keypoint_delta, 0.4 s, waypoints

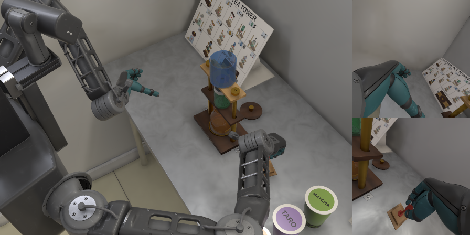R 210 1123 714, 0 100 0, 73 0 68, 11, tips 15 30 125, 24 56 126, 7 56 126, -10 40 66. L -173 942 903, 69 58 42, 52 0 -85, 96, tips 15 13 123, 21 -105 124, 4 -107 126, -12 -107 122. Base. Camera 2010, -6 78 62, 100 8 0

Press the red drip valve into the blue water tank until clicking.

R500500500508500508492500492t502522493i498490496m499492495r500500496 L500500500t500501500r500500500 B500500500
